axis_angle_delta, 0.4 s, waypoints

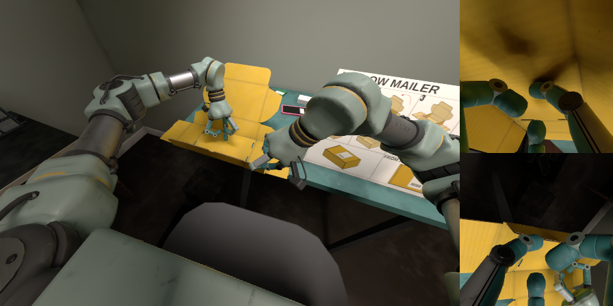R 375 13 91, 8 39 -92, 16 90 40, 9, tips 0 0 147, 16 9 108, -16 9 108. L 527 174 15, -26 -27 -93, 96 5 -29, 10, tips 0 -1 145, 17 -9 109, -17 -9 108. Base. Head 17 49. Camera 98 23 442, 63 19 -75, 30 -96 0

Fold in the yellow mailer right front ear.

right position: 1.3 0.1 -5.4; rotation: 0.12 0.55 -0.83 10.7; gripper: 1.0; thumb: 0.0 0.0 -0.1; index: 0.0 0.0 0.0; middle: 0.0 0.0 0.0
left position: -0.1 -0.1 -1.1; rotation: 0.45 -0.07 -0.89 0.3; gripper: 2.6; thumb: 0.0 2.7 1.0; index: 0.0 0.0 0.0; middle: 0.0 0.0 0.0
base: 0.0 0.0 0.0
